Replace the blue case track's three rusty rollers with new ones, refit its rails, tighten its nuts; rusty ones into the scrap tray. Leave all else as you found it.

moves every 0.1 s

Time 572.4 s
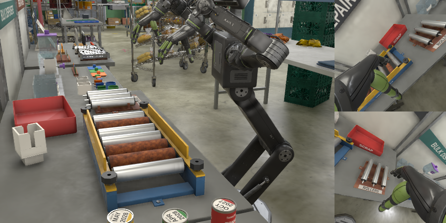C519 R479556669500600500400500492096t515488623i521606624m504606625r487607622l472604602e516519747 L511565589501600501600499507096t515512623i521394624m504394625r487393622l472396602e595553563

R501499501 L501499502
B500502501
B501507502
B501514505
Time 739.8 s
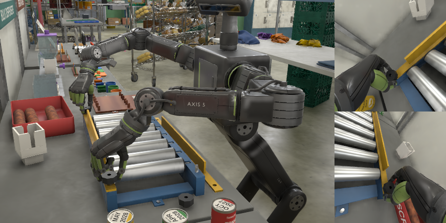C519 R422610579500600500470500405023t515518624i515569626m507543574r490540566l478539560e472553664 L465611448500600500599500514018t515476624i515430625m507456572r490460563l479461557e565562438

Rt501519496i502481494m500501498r500500498l500501498 Li506534487m500500497r500500497l501500498
Rt503531491i505471488m500500497r500500497l501500497 Li504534486m500500497l501500498
Rt503534489i506468486m500500497l501501497 Lm500500497r500500497l500500498
R501499501500508500500t503534489i505468486m500500497r500500497l501501497 L501498501500507500500m500500497r500499497l500500498e500498500
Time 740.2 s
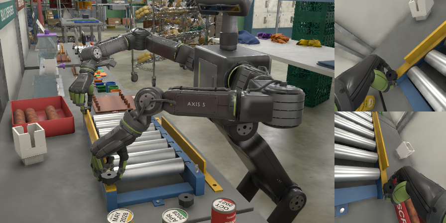C519 R422610579500600499469500405019t514521624i517567625m507543571r490540563l479540557e472553664 L465611448500600500599500512017t515476624i514430625m507456568r490460560l479461554e565562438

R501499501501521500500m500500497r500500497e505482500 L501498500500520500500
R501499501501531501500t505533489m500500497l500500498 L501498500499529500500m500500497r500499497l500499498
R501499502500535501500m500500497r500500497l500500498 L501498501499531500500
R501499502500536500500e501488494 L501499501500532500500
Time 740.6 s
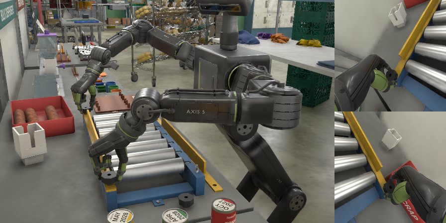C519 R422610579500600500436500423019t514522624i517567625m507543568r490540560l479540555e474544663 L465611448501600500597499477017t516476624i514430625m507456565r490459557l478460552e564562438

R501499501501536500500m500500497r500501497l500501498e495501492 L501499501500533500500m500499498r500499499l500499499
R501499501501541500500 L501499501500537500500
R502499502500546500500t506532489m500500497r500501498l500501498 L501499501500541500500e468500505
R502499501500548500500 L501499500500544500500t501467488r500498499l500499499
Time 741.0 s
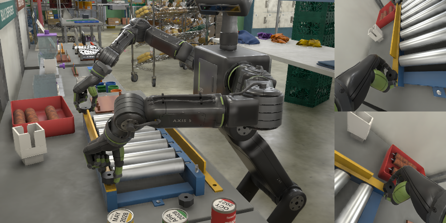C519 R422610579500600499402500481019t514522624i517568625m507544564r490541557l478541552e471542657 L465611448501600500566500425018t516476624i514430625m507455563r490458556l478459551e554563439

R502498501501547500500 L501499501499544500500
R502498501501548500500t506532489m500501499r499501499 L501499501499543500500
R503498501501548500500 L501499501499543500500e451500519
R503498500501547500500 L501499501499544500500
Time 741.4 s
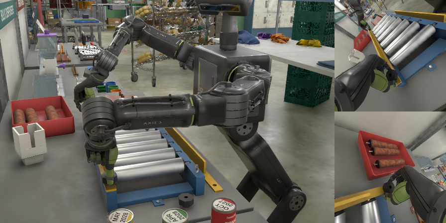C519 R422610580499600500412500548019t516522624i517567625m507544563r490542557l478542551e466539641 L465611448500600500508500400018t516476624i514430625m507455563r490457556l478458550e536564445

R503498500501547500500e491501455 L501498501500540500500
R503498500501548500500e494501456 L501498502500524500500
R503497499500548500500
R503497499500547500500e496510464
